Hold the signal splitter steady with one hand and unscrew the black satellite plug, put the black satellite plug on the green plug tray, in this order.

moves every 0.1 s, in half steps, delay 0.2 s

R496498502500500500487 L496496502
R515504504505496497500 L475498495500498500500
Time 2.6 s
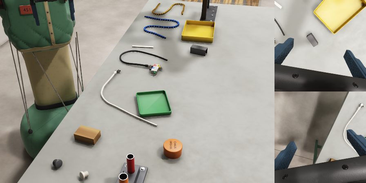C536 R423616511500600500595500531110e299578496 L561617588500600500595500531110e539585711

R543512507516488490471 L442502489500496503496
R568526509527480483500 L411508476502492504500
R579538510536474478485 L393514464502488507497
R577544514538472472500e553602473 L389520453504482508500e509470451
R573544515538472469500 L392526446506478512500e505456440
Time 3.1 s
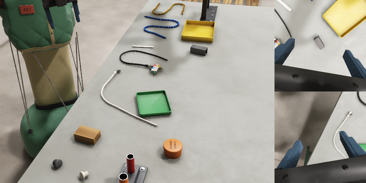C536 R434620512507599514591488540071e304585493 L548619584498600501594502535103e539584709

R564540516535474467488 L400530442506476512497e503446427
R556538517531476468500 L420534440506476515500e502446422
R550534515530480470488 L435536437506474515496
R547534515528480469500 L450542431509472515500
R547534515528480466500 L460546426510470516500
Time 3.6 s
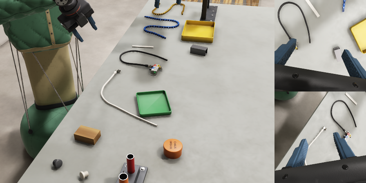C536 R450630515523587544574455550056e314611488 L526626572489599505586507551100e539573696

R546534517528482466488 L469550421512468517496
R546536517529484464500 L479556418513466516500
R548536521529484462492 L490560417515464517496
R549538522530484457500e542630524 L501566413517462517500
R549538525529486454500e546632532 L508570414520462516500
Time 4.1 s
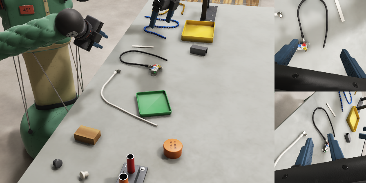C536 R464641519537561570545422544024e321638488 L517640550473595511565510575088e538561672

R548538526528490456500e547626538 L513574418520464516500
R544532531524492461500 L513574428520466514500
R536526535517494470500 L508570449515474510500e516554407
R528518536510496482500 L498556470508484506500e521560440
R514506524 L498530490503492503500e515542466
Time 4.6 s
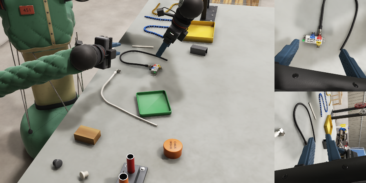C536 R477651525545527585509404527024e331669495 L519659530456588517538501592088e537561641

L497508497500496500500e504518473
hold
L497496500
R497498500501500498500
R499498502
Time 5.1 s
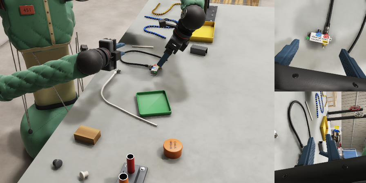C536 R479652529546523586503403524024e334676498 L519665527453587517533500594088e540568636

R499498502 L497496503
L497494503
hold
hold
hold
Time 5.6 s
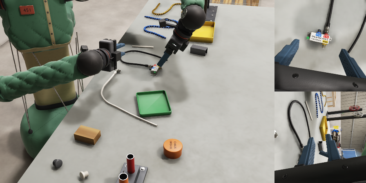C536 R480653529546522586503403524024e335676499 L519665527453587517533500594088e540568636

L485516503500502500494
L472536503500502500492
L468544505
L476534504
L482526506
L484520507
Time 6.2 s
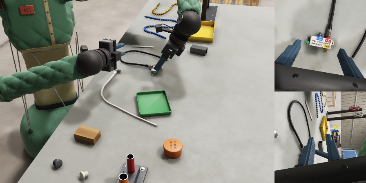C536 R480653528546522586503403524024e335676499 L515671528453587517534500594080e540569634

L487516507
L490510502
L493504502
L496498502500500500460
L497496503500500500460
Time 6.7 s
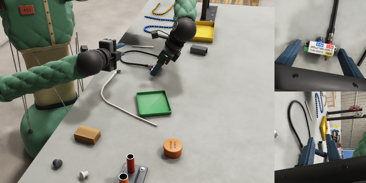C536 R480653529546522586503403524024e335676499 L512677529453587517534500594080e541571633

L499496502500500500460
L499496502500500500490
L497496500500500500490
L497496500498500499490
hold
L497496503
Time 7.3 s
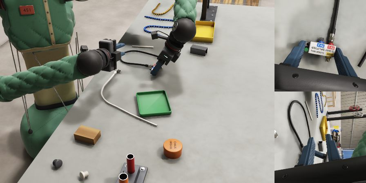C536 R480653528546522586503403524024e335676499 L512678529453586517534500594062e541571633

hold
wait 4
L496496502
hold
hold
hold
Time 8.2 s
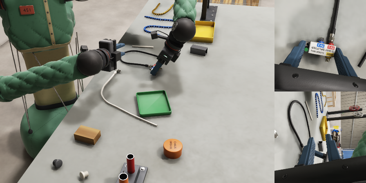C536 R480653528546522586503403524024e335676499 L511678529453587517534500594062e541571633

L496478502
L490458502503498500500
L483442505511492496500e489482486
L472438508521486494500e491488482
L460436511529478493500e489490478
R500498503 L450442514532476492500e492496475
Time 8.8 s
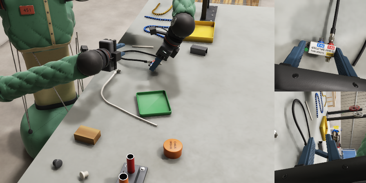C536 R480653528546522586503403524024e334676499 L510673529453587518533499594062e540568634

R514504514 L446450513528478494500e492494472
R528510526500502500500 L450460511520486498500e496502476
R533512529 L468478508510492500500e500508482
R527508524
R514502514
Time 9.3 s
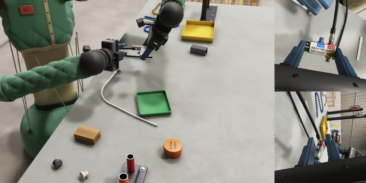C536 R483654531546522586503403524024e337677499 L499658532454584530514474595062e538565633

hold
L496494502
hold
hold
hold
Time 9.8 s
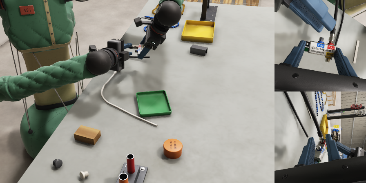C536 R487656534546522586503403523024e340678500 L497658532454583531513472595062e538565633

hold
R496494502
hold
hold
L499496502
hold
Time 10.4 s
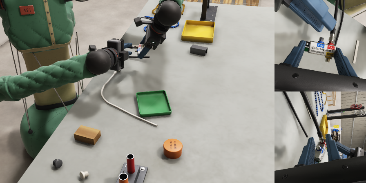C536 R486655534546522586503403524024e340678500 L497658532454583530513472595062e538565633

R499498504500500500497
R506500518
R513502529
R514502530
R512502523
R507500516
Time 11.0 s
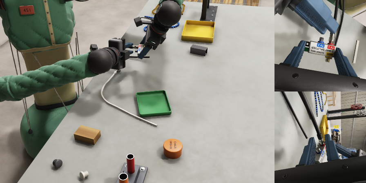C536 R488656537546522586503403523021e342678501 L497658532454583531513472595062e538565633

R502498510500498500500
R499498507
R499498504498500499479
hold
hold
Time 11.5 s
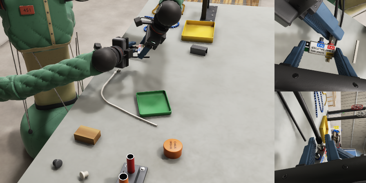C536 R490657540546522586503403523021e344679502 L497658532454583530513472595062e538565633

hold
R497496500497500500500
R497498500480500502500
R497498500458500504500
R497498500435500507500e508378462
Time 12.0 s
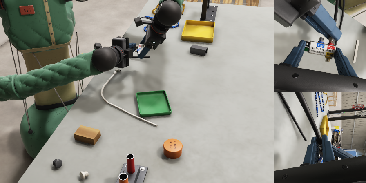C536 R491657541546524586503403525010e344678502 L497658532454583530513472595062e538565633

R496500499423500509500
R496500499418500508500
R495500496417500510500
R497498495417500510500
R497498495420498510500
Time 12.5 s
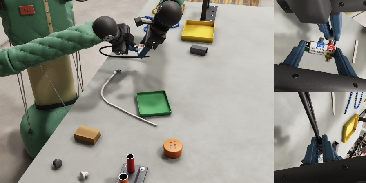C536 R490658540542572555510436576010e344649494 L497657532453582531513472595062e538565633

R495496496417498510500e542348521
R495496496417500510500
R497494497417500510500
R497494497419498511500
R495492496417498510500
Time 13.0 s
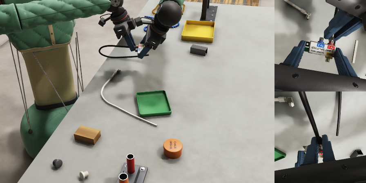C536 R490659538534594492514504599010e352608496 L497657532453583531514472595062e538565633

R497492497423500509500
R497492500435500507500
R496492502454500506500
R496494502475500503500
hold
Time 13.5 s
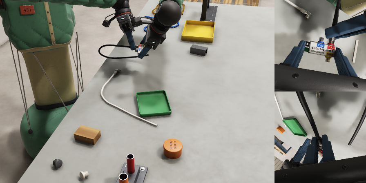C536 R490658537527574439511561579010e369579513 L497657532454583531514472595062e538565633

L496498499
hold
hold
hold
hold
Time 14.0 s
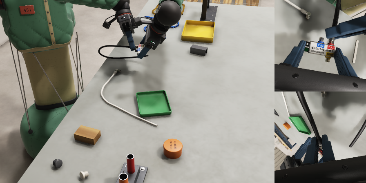C536 R490658536526568431510569571010e372576516 L497657532454583531514472595062e538565633

L497498500
R498496506
hold
hold
hold
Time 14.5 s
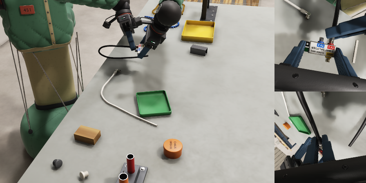C536 R490658536525568431510569571010e373576516 L497658532454583531514472595062e538565633

hold
hold
hold
hold
hold
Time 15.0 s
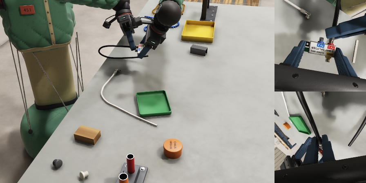C536 R490658536525568431510569571010e373576516 L497658532454583531514472595062e538565633

hold
hold
hold
hold
hold
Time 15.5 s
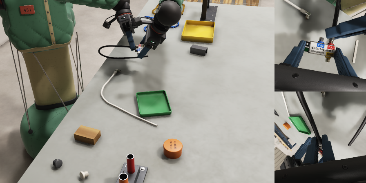C536 R490658536525568431510569571010e373576516 L497658532454583531514472595062e538565633

hold
hold
hold
hold
R499494504501500498510
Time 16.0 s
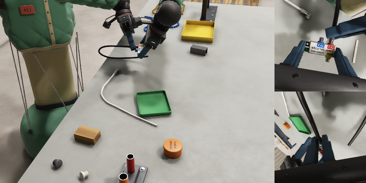C536 R490658536525568431510569571010e373576516 L497658532454583531514472595062e538565633

hold
hold
R498496506500500500500
hold
hold
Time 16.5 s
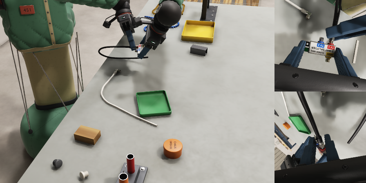C536 R490658537526568431510569572020e373576516 L497658532454583531513472595062e538565633

R496498502513500497500
R495498503535500495500
R493500502559500494500e443586430
R495502503580500490500
R496502505591498489500
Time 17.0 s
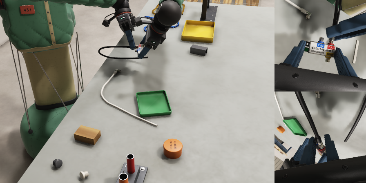C536 R490658538527577442511557581020e369579513 L497658532454583530513472595062e538565633

R498500509598498487500
R500496510595500487500 L499496502
R500496510598500487500
R500494510600500488500
R499496507598500487500
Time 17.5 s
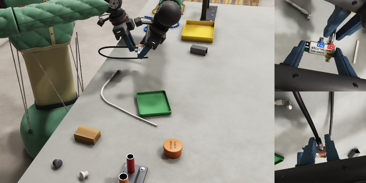C536 R489658539535593506513489599020e351611495 L497658532454583530513472595062e538565633

R499494507598500487500
R502492507598500487500 L497496503
R502492507590500488500
R502494504570500490500
R500494503545500493480
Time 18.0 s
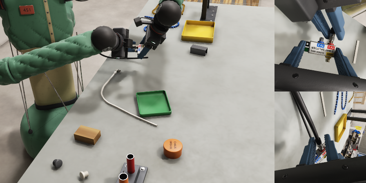C536 R490657540545547576507413549020e343658495 L497658532454583530513472595062e538565633

R499494502522500495500
hold
L497496500
hold
hold
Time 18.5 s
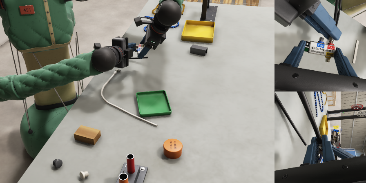C536 R490657540546522586503403524010e344679502 L497658532454583531513472595062e538565633

R497498503490500502500e506476492
R497498503471500504500
R497500503448498507500
R496500502431498508500
R497502500421500508500
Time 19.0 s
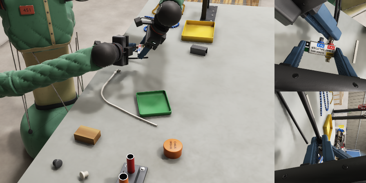C536 R490657540546534582505407536010e343673499 L497658532453583531513472595062e538565633

R497500497417500510500
R497500497418498508500e528342492
R497498497417498510500
R497498497417500510500
R495496496414500510500
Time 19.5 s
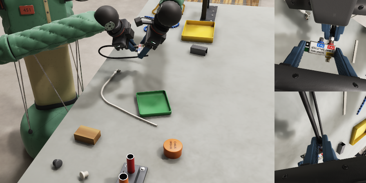C536 R490658539540582540511452587010e345636493 L497658532453582532514471595062e538565633

R495496496416498509500
R495494496417498510500
R497494497419500511500
R497492497419500511500
R497492497426498509500
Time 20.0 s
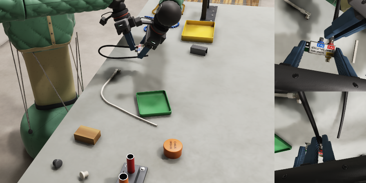C536 R490659538531591473513524596010e356597500 L497657532454583532514472595062e538565633

R497492500442498507500
R497494500462498502500
R496494502483500502500
hold
R497496503500500500500
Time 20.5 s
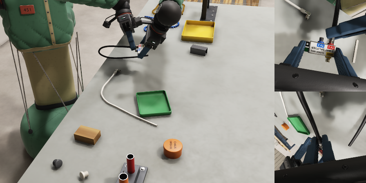C536 R490658537526568432510569572010e372575516 L497658532454583531513472595062e538565632

hold
R498496506498500499510
hold
hold
R497496503
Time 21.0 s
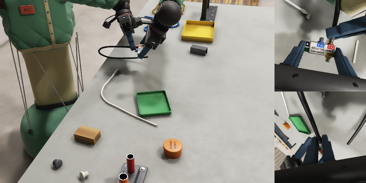C536 R490658537526567431510569571011e373575517 L497658532454583531513472595062e538565633

hold
R497498503514500499500
R496498505537500496500
R493500502563500492500
R495500503583500490500e424626412
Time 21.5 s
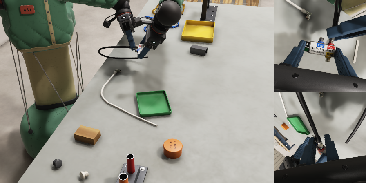C536 R490658537526572435510565576020e372575516 L497658532454583530513472595062e538565633

R496500505593500488500
R498500509598498487500
R498498509598498487500
R500496510598500487500
R501496508598500487500
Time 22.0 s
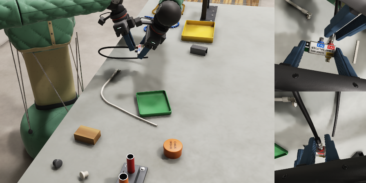C536 R489658539535594500513495599020e353603498 L497658532454583530513472595062e538565633

R499496507597500489500
R498494506598500487500 L499496502
R501492508598500487500
R502494504588498490500e506676546
R502494504567498490480 L497496503
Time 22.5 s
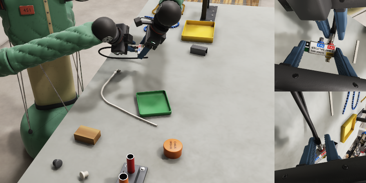C536 R490657540544558568508422562020e343648493 L497658532454583530513472595062e538565633

R500494503543500494500
R499496504521500496500
hold
hold
R497498503487500500500 L497498500500500500500
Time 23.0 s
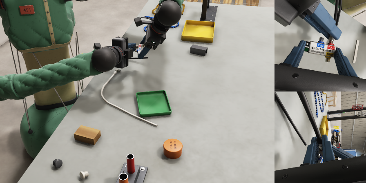C536 R490657540546522586503403523010e343677501 L497658532454583531513472595062e538565633

R499500502469500503500
R499500502447500505500
R497500503430500507500e511366465 L496496502
R497500500420500510500
R496500499417500510500
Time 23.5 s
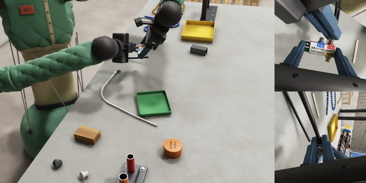C536 R490657540545545577506412548010e343666497 L498658532453583532514471595062e538565633

R497500497418498508500
R498500496417498510500
R498498496417500510500
R498496496416500509500e547348531
R495496496417498510500
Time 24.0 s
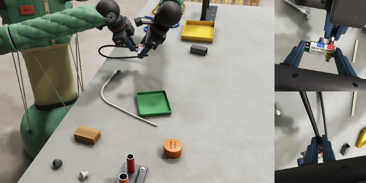C536 R490658539539586533512460591010e347626493 L497658532453583532514471595062e538565633

R495494496417498510500
R497494497417500510500
R498492496417500510500
R497492497428498509500
R498492499444498506500
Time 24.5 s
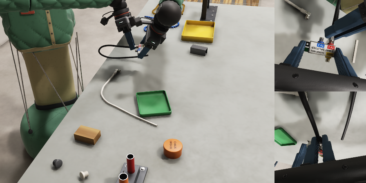C536 R490658538530589465513533594010e360589504 L497658532454583532514471595062e538565633

R497494500463500504500
hold
hold
hold
R497496503500500500510
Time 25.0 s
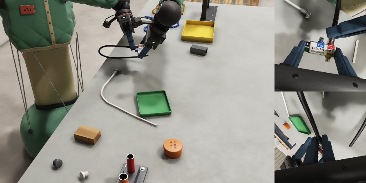C536 R490658537525568431510569572010e373574518 L497658532454583531514472595062e538565632

hold
R499496504
hold
hold
R496498502518500497500
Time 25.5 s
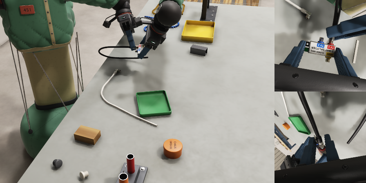C536 R490658537525568431509569572020e373574518 L497658532454583531513472595062e538565633

R495498503541500494500
R493500502566500492500
R495500506584498489500 L497496500
R496500507595498487500
R498500509597500489500
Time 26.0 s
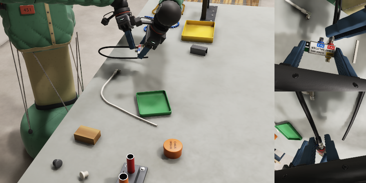C536 R489658538529586457512541590020e365581509 L497658532454583531513472595062e538565633

R501498508600500488500
R501496508598500487500
R499494507597500486500
R498494509598500487500
R499494507598498487500
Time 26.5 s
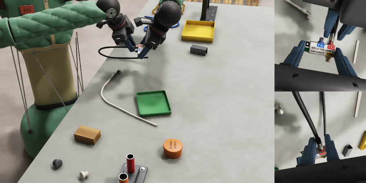C536 R490658539538589527513467593020e347620493 L497658532454583531513472595062e538565633

R502492507595498487500
R502494504583500490500
R502494504566500492480
R499492504538500495500
hold
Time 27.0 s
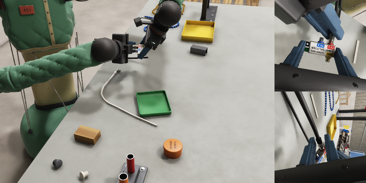C536 R490657540545533583505406535020e343667497 L497658532454583531513472595062e538565633

hold
hold
R499498502484500500500
R499500502465500502500
R497500503444500506500e509386466
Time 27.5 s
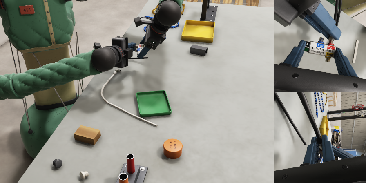C536 R490657540546523586504403524010e343676501 L497658532454583531513472595062e538565633

R496500502427500507500
R497500500420498510500
R497500497417498510500
R497500497417500510500
R495500496417500510500
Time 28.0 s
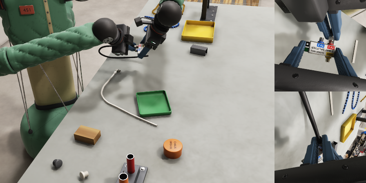C536 R490658540543564563509427568010e343647493 L497657532453582532514471595062e538565633

R495498496417498510500
R495496496417498510500
R497496497420500510500
R497494497420500510500
R495494496419498511500
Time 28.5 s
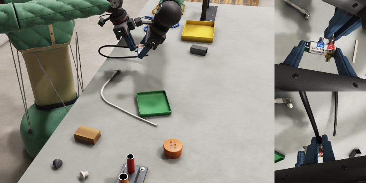C536 R490659538534594495513500599010e351607496 L497658532453583532514471595062e538565633

R495492496417498510500
R497492497431498508500
R497492500447500505500
R497494500469500503500
hold
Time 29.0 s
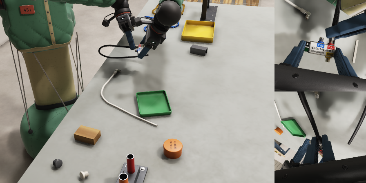C536 R490658537526574438510562578010e368577513 L497658532454583531514472595062e538565632

R496496502497500500500
hold
hold
R499496504500500500510
hold
